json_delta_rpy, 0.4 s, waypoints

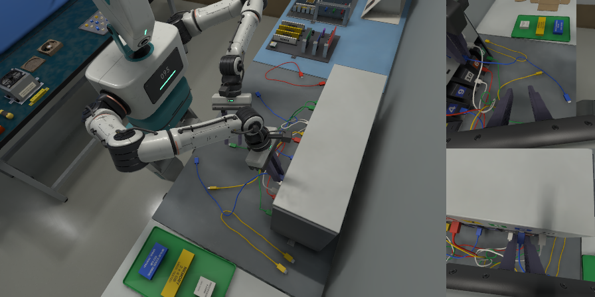R 615 -123 184, 36 -1 -93, 0 -100 1, 16. L 420 -58 180, 22 -53 -82, -93 -37 -1, 37. Base. Camera 713 -481 968, -34 41 -85, 88 46 -13

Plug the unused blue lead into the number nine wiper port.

{"right": {"position": {"x": 22.1, "y": 0.9, "z": -1.4}, "rotation": {"roll": 0.5, "pitch": -3.3, "yaw": 0.0}, "grip": 0.00}, "left": {"position": {"x": 2.8, "y": 0.7, "z": -1.9}, "rotation": {"roll": 0.0, "pitch": 0.2, "yaw": 0.0}}}
